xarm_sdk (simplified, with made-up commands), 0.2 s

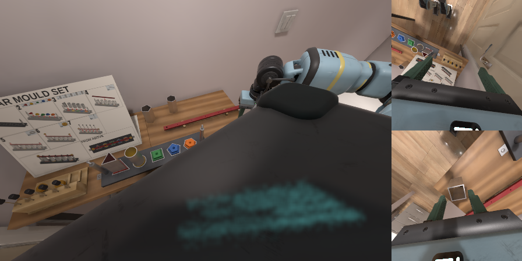R 284 -433 113, -1 0 -100, 71 71 0, 53. L 297 314 458, 0 0 -100, 0 100 0, 110. Base. Head -36 55. Camera 114 -42 546, 47 -33 -82, -58 -81 0
right.set_servo_cartesian([284.1, -432.6, 113.3, -179.9, -0.3, 134.8])
right.set_gripper_position(406)
left.set_servo_cartesian([297.3, 313.9, 458.2, 179.9, 0.0, -179.9])
left.set_gripper_position(850)
base.move(0.0, 0.0, 0.0)
head.move(-35.6, 55.1)

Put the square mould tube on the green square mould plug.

right.set_servo_cartesian([286.3, -432.8, 97.3, -180.0, 0.2, 134.8])
left.set_servo_cartesian([297.2, 313.9, 458.1, 179.9, 0.0, -179.9])
base.move(0.1, 0.1, 0.0)
head.move(-35.5, 55.1)
